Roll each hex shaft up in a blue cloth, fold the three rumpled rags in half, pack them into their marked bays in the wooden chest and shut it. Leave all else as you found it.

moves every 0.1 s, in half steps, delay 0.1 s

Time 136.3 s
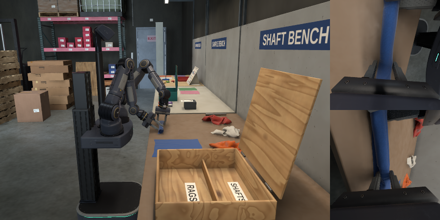C514 R492638687585553494553416509026e434529696 L491642723480598500402480501044e465537772

R498496499498500490500 L496500498500500509500
hold
hold
R498498499500500500500 L500500500500500500460
L498500499500500500460
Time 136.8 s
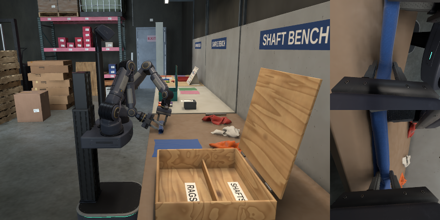C514 R492638687587549494550414510026e434531699 L491642723476597500403476501044e466538772

L498498499501500498460
L498498499
hold
L498500499500500500490
L498500499500500500490
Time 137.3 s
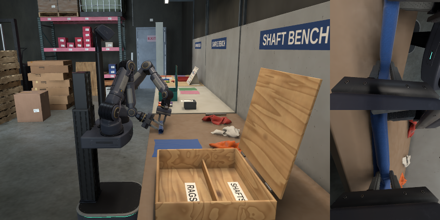C514 R492638687587549494550414510026e434531699 L491642722476597500403476501027e466538772

L498500499500500500490
L498500499500500500490
hold
hold
hold
hold
R498498499500500500522
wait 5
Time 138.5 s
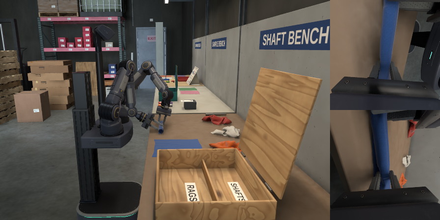C514 R492638687587550494550414509026e434531699 L491642722476597500403476501026e466538772

hold
hold
hold
hold
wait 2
R496508498502500510500
